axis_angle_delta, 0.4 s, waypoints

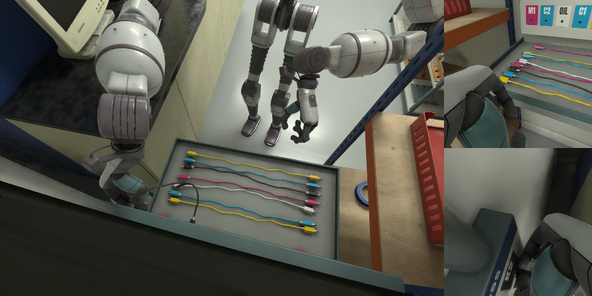R 962 -3 1004, 36 53 -77, 27 -85 -46, 0, tips 19 44 132, 27 72 137, 9 56 78. L 493 239 844, 38 -25 -89, -57 -82 -1, 17, tips 24 -32 133, 25 -84 135, 9 -55 93. Base. Camera 947 269 1539, -38 -28 -88, -48 88 -7

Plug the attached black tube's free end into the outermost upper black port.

right position: 0.1 0.3 -0.2; rotation: 0.24 -0.42 0.88 0.7; thumb: 0.7 2.1 -1.2; index: 0.5 -2.4 -1.6; middle: 0.0 0.0 0.0
left position: 0.1 0.1 -0.1; rotation: -0.63 0.77 0.09 0.1; thumb: 0.0 0.0 0.0; index: 0.0 0.0 0.0; middle: 0.0 0.0 0.0
base: 0.0 0.0 0.0
